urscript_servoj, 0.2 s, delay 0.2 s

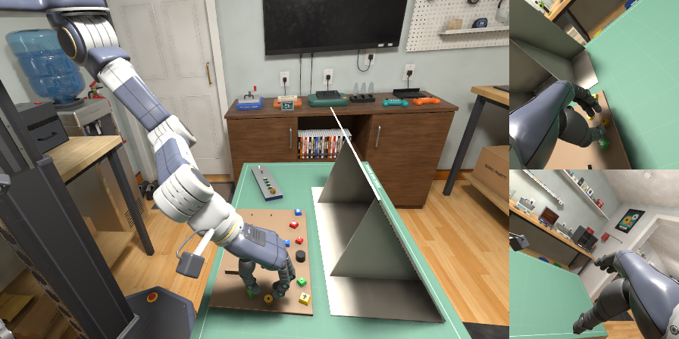R joints 59 96 -135 128 -23 -74 127, 485 -237 250, 64 -4 -77, 76 -6 64, 96, tips 15 -12 123, 21 106 124, 4 106 125, -13 107 122, -28 104 102. L joints -5 43 -45 58 -6 -76 69, 601 27 54, 0 0 -100, -92 -39 0, 21, tips 15 -29 125, 24 -65 125, 6 -65 125, -10 -40 66, -22 -39 59. Torso joints 689. Base. Camera 734 -234 471, -40 77 -49, 90 43 -7
servoj([1.0383, 1.6786, -2.3620, 2.2355, -0.3989, -1.2902, 2.2139]) # right
rq_move(0) # right
set_thumb([0.015, -0.012, 0.123]) # right
set_index([0.021, 0.106, 0.124]) # right
set_middle([0.004, 0.106, 0.125]) # right
set_ring([-0.013, 0.107, 0.122]) # right
set_little([-0.028, 0.104, 0.102]) # right
servoj([-0.0934, 0.7457, -0.7920, 1.0137, -0.0977, -1.3317, 1.2129]) # left
rq_move(199) # left
set_thumb([0.015, -0.029, 0.125]) # left
set_index([0.024, -0.065, 0.125]) # left
set_middle([0.006, -0.065, 0.125]) # left
set_ring([-0.010, -0.040, 0.066]) # left
set_little([-0.022, -0.039, 0.059]) # left
set_torso([0.689])
set_base([0.000, 0.000, 0.0000])

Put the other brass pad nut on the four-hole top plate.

servoj([-0.1100, 0.7349, -0.7913, 0.9506, -0.1123, -1.2766, 1.2442]) # left
rq_move(200) # left
set_index([0.023, -0.065, 0.125]) # left
set_little([-0.021, -0.039, 0.059]) # left
set_base([0.000, 0.000, 0.0001])
